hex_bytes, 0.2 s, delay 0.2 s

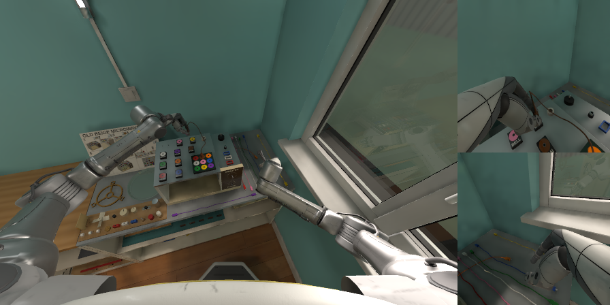R 200 695 520, -33 81 48, 89 10 45, 10, tips 15 32 135, 16 70 136, 7 47 80, -11 44 71. L -214 522 600, 45 89 4, -2 6 -100, 0, tips 17 -39 134, 17 -61 135, 7 -48 68, -12 -46 60. Base. Head 0 49. Camera 1637, 0 75 66, 100 0 0

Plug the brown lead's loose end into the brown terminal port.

806804804800800800E7B800800800800800800800800800800800800800800800800800800FFA800800800800800800800800800800800800800800800800800
